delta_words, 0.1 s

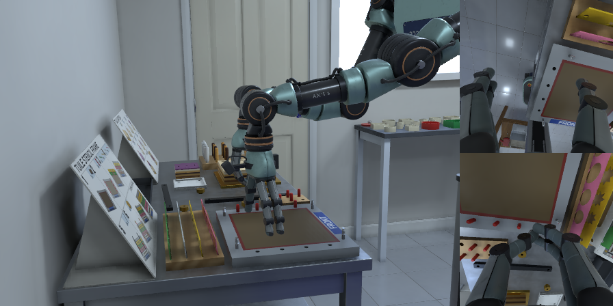R 34 326 1222, -7 100 -7, -94 -9 -33, 0, tips 0 -5 144, 12 2 146, -12 2 146. L 55 322 902, 0 100 0, -32 0 95, 126, tips 0 75 145, 12 -74 147, -12 -74 147. Base. Camera 450, -1 20 98, 100 3 0

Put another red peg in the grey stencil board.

R right 4 down 1 away 4t500504497i500497498m500497498 L right 0 tipaway 0 B500500500
